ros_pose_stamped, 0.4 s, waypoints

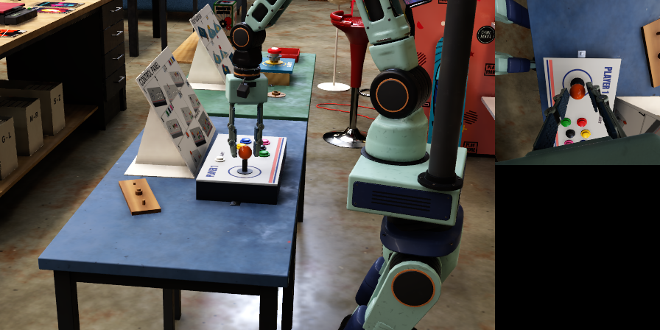R 406 -71 980, 0 0 -100, 88 48 1, 43. Base. Camera -147 1534 1579, 30 -88 -36, -94 -33 2
pose: {position: {x: 0.4057, y: -0.0705, z: 0.9802}, orientation: {x: 0.512, y: 0.859, z: 0.003, w: 0.001}}
gripper: {position: 0.0435}
base: {forward: 0.0000, left: 0.0000, turn_left: 0.000}

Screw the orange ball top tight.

pose: {position: {x: 0.4056, y: -0.0705, z: 0.9803}, orientation: {x: 0.512, y: 0.859, z: 0.003, w: 0.001}}
gripper: {position: 0.0035}
base: {forward: -0.0002, left: 0.0001, turn_left: 0.000}
